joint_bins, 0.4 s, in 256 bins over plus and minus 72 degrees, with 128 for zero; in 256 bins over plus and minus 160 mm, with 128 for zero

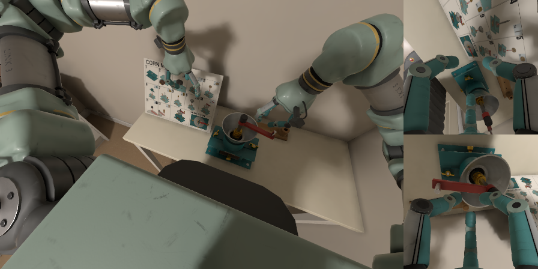R joints 76 28 -55 117 -138 133 152, 429 -67 291, 2 27 -96, 44 86 25, 31, tips 0 -24 147, 20 12 146, -20 11 146. L joints 114 51 -101 122 -121 104 44, 464 244 314, 25 5 -97, 96 11 26, 67, tips 0 29 146, 25 -14 147, -57 -33 147. Torso joints 478. Base. Camera 91 26 640, 49 20 -85, 37 -93 0

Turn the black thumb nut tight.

107 149 149 134 148 106 93 42 128 131 128 126 127 128 130 127 128 119 110 140 122 129 137 187 98 128 128 128 128 128 128 138 133 128 128 128 128 128
